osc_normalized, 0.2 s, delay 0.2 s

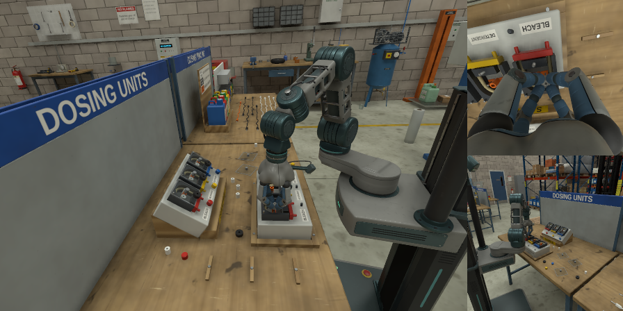R 384 207 128, 0 -1 -100, 68 74 -1, 11, tips 0 -14 157, 16 0 157, 0 15 157, -14 0 157. Base. Camera 318 803 612, 27 -84 -46, -96 -28 -5

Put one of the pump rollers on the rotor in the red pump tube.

[0.000, 0.000, -0.029, 0.000, 0.000, 0.000, 1.00, 0.000, 0.000, 0.000, 0.000, 0.000, 0.000, 0.000, 0.000, 0.000, 0.000, 0.000, 0.000, 0.000, 0.000, 0.000]
